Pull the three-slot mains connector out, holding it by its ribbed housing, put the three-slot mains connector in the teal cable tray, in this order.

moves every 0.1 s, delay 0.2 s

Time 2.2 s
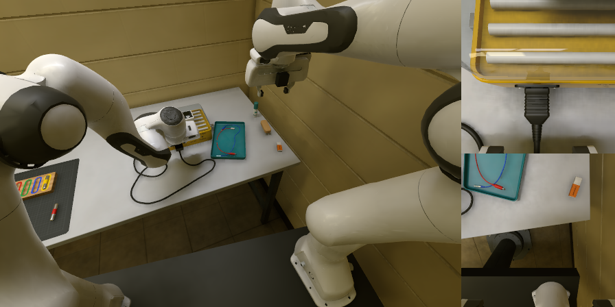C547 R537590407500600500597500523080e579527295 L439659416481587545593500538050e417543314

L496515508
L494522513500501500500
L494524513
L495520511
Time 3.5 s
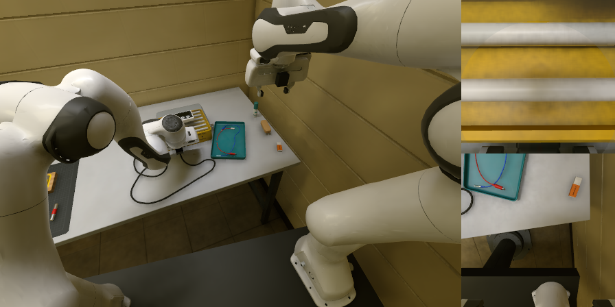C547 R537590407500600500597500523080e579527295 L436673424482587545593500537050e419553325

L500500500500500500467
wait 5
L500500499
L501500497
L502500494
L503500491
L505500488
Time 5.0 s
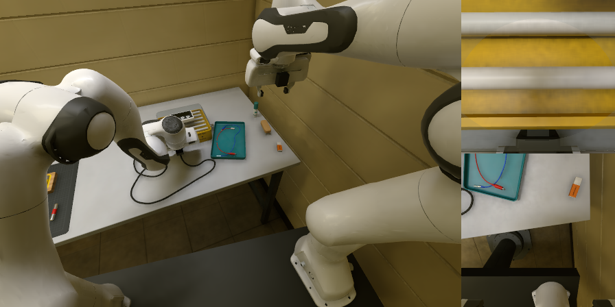C547 R537590407500600500597500523080e579527295 L437673422482587545593500537027e420552323

L503500493
hold
L501500499
hold
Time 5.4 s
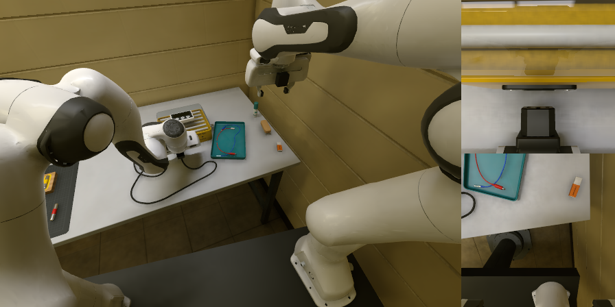C547 R537590407500600500597500523080e579527295 L438673417482587545593500537027e422551321

hold
L503495500
L506489499
L514480499500501500500
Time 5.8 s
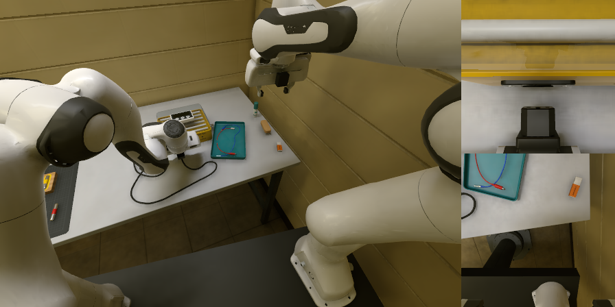C547 R537590407500600500597500523080e579527295 L439673416482587545593500537027e422550321

L522475499499503500500
L531474501498508500500
L537478504498513501500
L540486506497516501500
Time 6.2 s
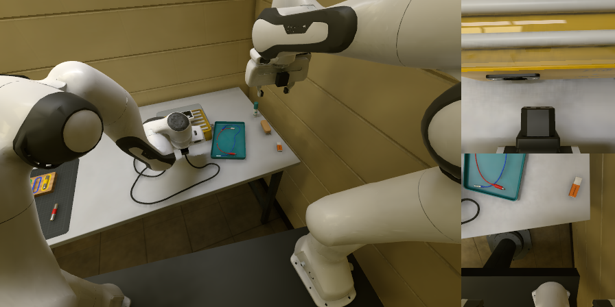C547 R537590407500600500597500523080e579527295 L446664416483588545594501533027e420547317

L541492507497517501500
L540497508497517501500
L541499509498517500500
L540500509498517500500
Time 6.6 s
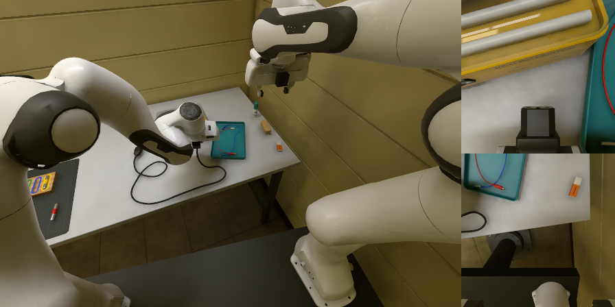C547 R537590407500600500597500523080e579527295 L464659419492590544600504509027e420547317

L540500509497517501500
L540500509497517501500
L540500510497517500500
L538500512497517500500
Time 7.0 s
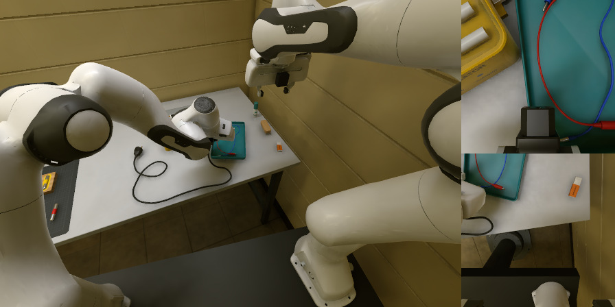C547 R537590407500600500597500523080e579527295 L482658423502592540598506482027e422553323

L538499515497517501500
L536500519498517501500
L532500523498517501500
L519501530497517500500
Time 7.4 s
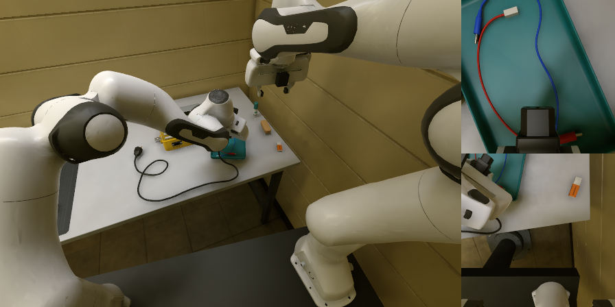C547 R537590407500600500597500523080e579527295 L499658429510594533589506456027e424563331

L506502536497517500500
L494510538498516500500
L489519534498515501500
L490529524499510501500
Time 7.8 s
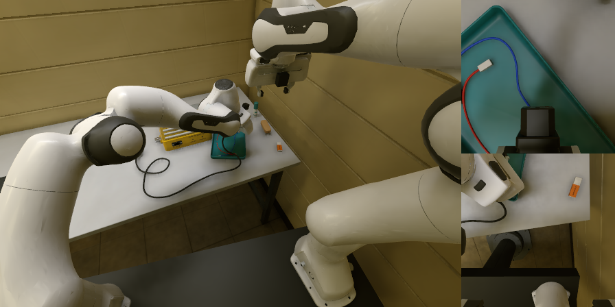C547 R537590407500600500597500523080e579527295 L506659443517595524574504433027e427579339

L494535514500504500500
L498530506
L499521503
L500513501
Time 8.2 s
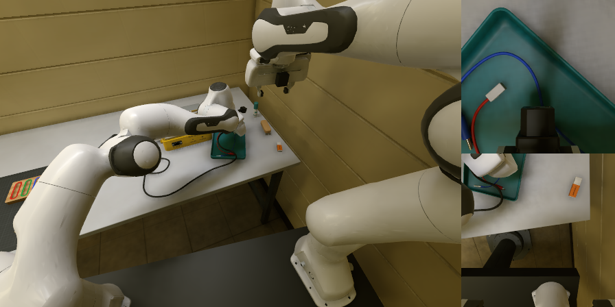C547 R537590407500600500597500523080e579527295 L502672452520596519564502423027e430600342

L500512500
hold
L500502500
hold
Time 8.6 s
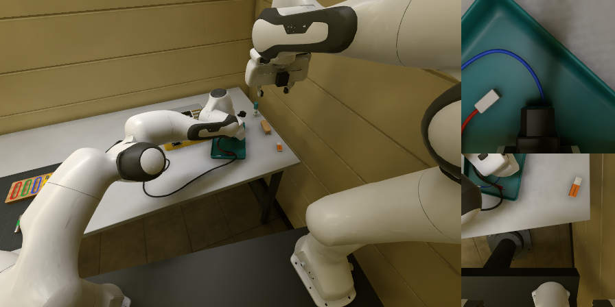C547 R537590407500600500597500523080e579527295 L502678452520596520565503424027e431606342

L500501500500500501500
hold
hold
L500500500500500500517
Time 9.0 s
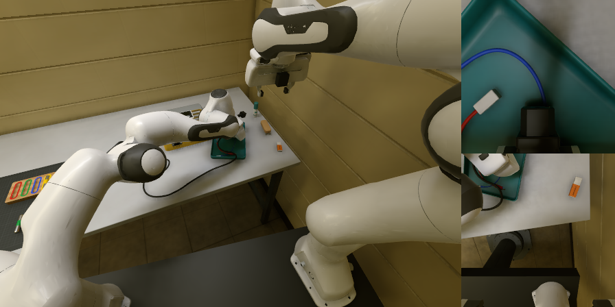C547 R537590407500600500597500523080e579527295 L502678453519596520565503424027e432606342

hold
hold
hold
hold
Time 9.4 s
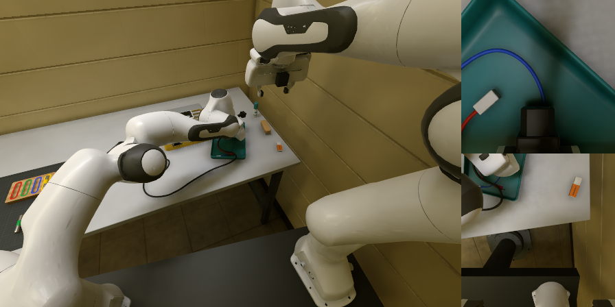C547 R537590407500600500597500523080e579527295 L502678453519596520565503424027e432606342

hold
L500499500
L500495500
L500490500500500500503
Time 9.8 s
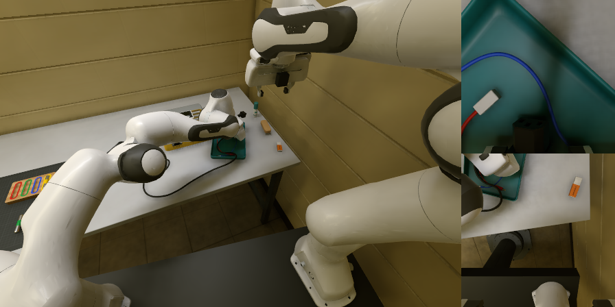C547 R537590407500600500597500523080e579527295 L502678453519596520565503424044e432606342

L500480500
L500471500500500500526
L500461500
L500458500500500500512
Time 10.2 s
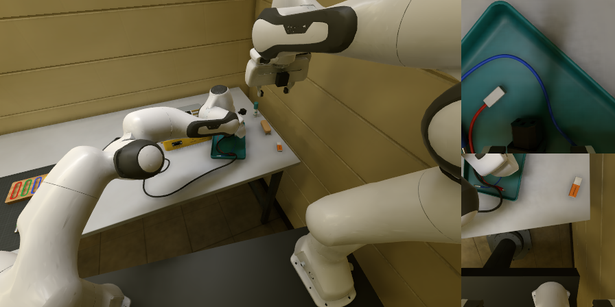C547 R537590407500600500597500523080e579527295 L502671452519596520565504424058e431603342

L500460500
L500468499499501500500
L500478499
L499487500
